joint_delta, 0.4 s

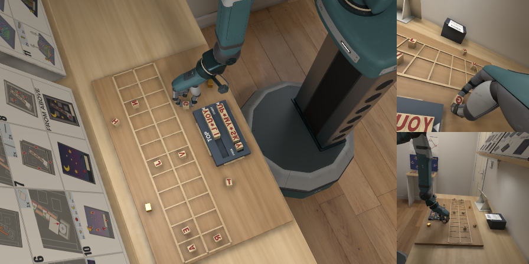R joints 6 61 119 -38 21, 541 -28 40, 8 20 -98, 92 -39 0, 8, tips 15 29 124, 16 61 125, 6 44 71. Torso joints 779. Base. Camera 753 526 1206, -17 -35 -92, -92 38 2

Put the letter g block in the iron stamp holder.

R503496527449615492t500504499i500497499m500500500 B500500500
